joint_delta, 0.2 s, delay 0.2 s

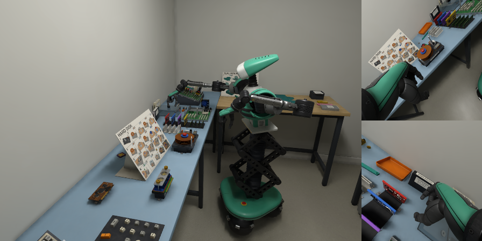R joints 84 57 -66 80 73 -63 31, 653 -315 134, 3 21 -98, 100 -9 1, 25, tips 15 19 124, 15 75 125, 6 43 74, -10 40 66, -22 39 60. L joints 81 122 -55 124 124 -68 -24, 330 403 224, -1 0 -100, -87 50 0, 21, tips 15 -22 125, 15 -72 126, 7 -43 74, -10 -40 66, -21 -39 60. Torso joints 233. Base. Camera 619 1650 762, -2 -93 -37, -100 3 -2

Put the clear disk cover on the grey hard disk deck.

R551451490262531493243501t500500500m500500500l500500500 L500500500500500500500499t500500500i500500500m500500500r500500500l500500500 B500500500
